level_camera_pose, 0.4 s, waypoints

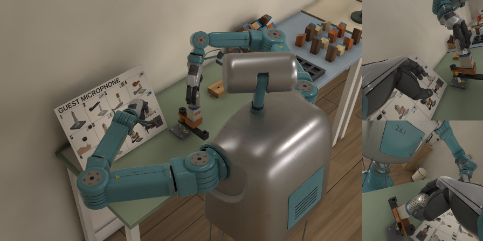R 48 1149 1375, 0 100 0, -32 0 -95, 39, tips 15 19 124, 24 73 125, 7 73 125. L -138 1157 1269, 26 89 38, 11 36 -93, 37, tips 15 -20 125, 24 -73 125, 6 -73 125. Base. Camera 1379, 0 68 73, 100 0 0
R512787594500600500468500405039t500500500i500500500m500500500 L465789567526589538511536407037t500500500i500500500m500500500 B500500500

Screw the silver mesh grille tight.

R512787594500600501408501460022t501518497i499491498m500492498 L466789567526589538511536407037i500501500
